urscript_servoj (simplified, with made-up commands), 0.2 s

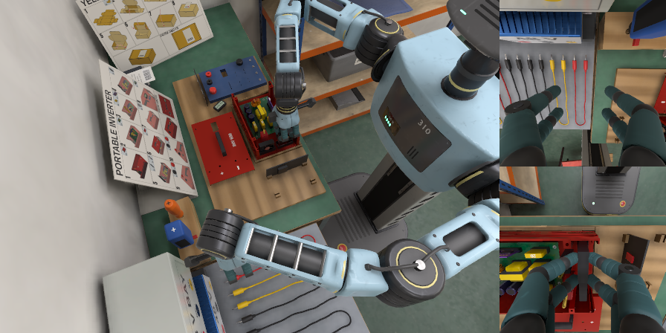R joints 98 69 -102 137 -92 84 157, 335 -210 88, 0 0 -100, -2 100 0, 9, tips 19 -11 130, 19 13 130, -19 12 131, -19 -12 130. L joints 100 14 -95 51 -81 94 -52, 601 116 182, 0 0 -100, 2 -100 0, 60, tips 19 38 131, 19 -38 131, -19 -38 131, -19 37 131. Torso joints 681. Base. Camera 563 249 896, -9 -43 -90, -94 33 -6
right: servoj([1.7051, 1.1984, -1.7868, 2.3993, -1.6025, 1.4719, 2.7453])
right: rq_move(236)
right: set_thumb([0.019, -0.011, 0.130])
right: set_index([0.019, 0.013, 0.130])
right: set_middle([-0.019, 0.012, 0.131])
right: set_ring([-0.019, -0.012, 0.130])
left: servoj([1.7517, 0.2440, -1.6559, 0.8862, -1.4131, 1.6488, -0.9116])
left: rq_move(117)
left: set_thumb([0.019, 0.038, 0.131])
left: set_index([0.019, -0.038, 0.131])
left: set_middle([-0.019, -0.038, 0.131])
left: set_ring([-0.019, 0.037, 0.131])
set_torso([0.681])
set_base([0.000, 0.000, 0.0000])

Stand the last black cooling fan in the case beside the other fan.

right: servoj([1.6999, 1.2003, -1.7896, 2.3953, -1.6093, 1.4639, 2.7354])
right: rq_move(255)
right: set_thumb([0.019, 0.006, 0.122])
right: set_index([0.019, -0.017, 0.112])
right: set_middle([-0.019, -0.017, 0.113])
right: set_ring([-0.019, 0.016, 0.113])
left: rq_move(118)
set_base([0.000, 0.000, 0.0001])
